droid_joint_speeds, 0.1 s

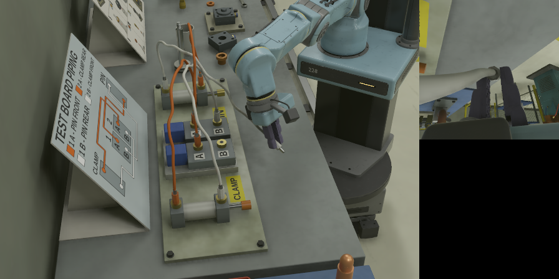R joints -6 70 -20 16 2 109 67, 789 110 100, 8 32 -94, -98 18 -2, 12. Torso joints 455. Base. Camera 1678 540 909, -64 -44 -63, -53 85 -5

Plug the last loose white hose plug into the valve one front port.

[-0.05, 0.05, -0.49, -0.37, -0.81, 0.79, -1.01, 1.00, -0.003, 0.000, 0.000, 0.00]
